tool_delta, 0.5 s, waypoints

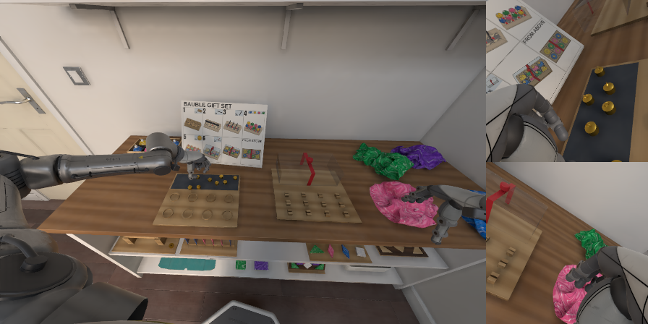R 491 414 231, 0 100 0, 24 0 97, 104, tips 9 -10 133, 25 112 135, 6 113 135, -11 113 131. L -193 535 506, 1 100 0, -75 0 -67, 15, tips 16 -29 122, 18 -73 124, 7 -47 80, -11 -43 71. Base. Head 14 42. Camera 1372, 0 67 74, 100 0 0

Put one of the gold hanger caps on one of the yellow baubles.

R500500500t500500500 L476518500500500500501t500500501i500501500m500500500r500500499 B500500500
